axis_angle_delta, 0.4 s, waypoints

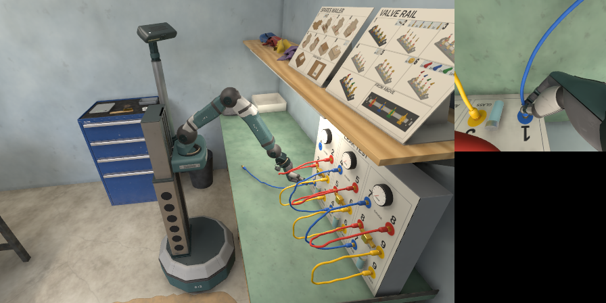R 658 -266 77, 77 -59 -23, 1 38 -93, 0, tips 16 38 126, 16 54 126, 7 45 62. Base. Camera 192 -1246 909, 6 85 -52, 99 -10 -6

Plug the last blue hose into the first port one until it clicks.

position: 1.0 0.1 0.2; rotation: -0.67 -0.64 0.37 0.6; gripper: 0.0; thumb: 0.5 4.2 -2.3; index: 0.9 -4.1 -2.5; middle: 0.0 0.0 -0.1
base: 0.0 0.0 0.0
